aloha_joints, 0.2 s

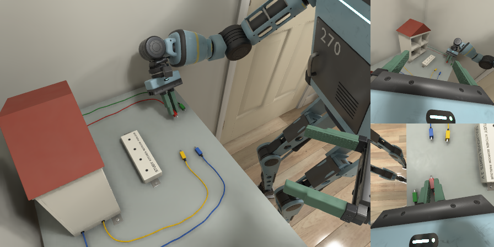R joints 59 7 -18 67 55 -106 83, 527 -104 42, -23 55 -80, 87 48 8, 11. L joints 8 37 39 143 -89 64 -19, 379 299 333, 74 -65 -19, -66 -75 -2, 110. Torso joints 463. Base. Camera 599 469 651, -13 -64 -76, -98 17 2
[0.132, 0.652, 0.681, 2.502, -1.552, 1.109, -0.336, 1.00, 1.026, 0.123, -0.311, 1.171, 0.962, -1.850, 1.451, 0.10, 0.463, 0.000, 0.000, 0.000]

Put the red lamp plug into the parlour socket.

[0.132, 0.652, 0.681, 2.502, -1.552, 1.109, -0.336, 1.00, 1.059, 0.137, -0.403, 1.275, 0.893, -1.834, 1.345, 0.00, 0.463, 0.000, 0.000, 0.000]
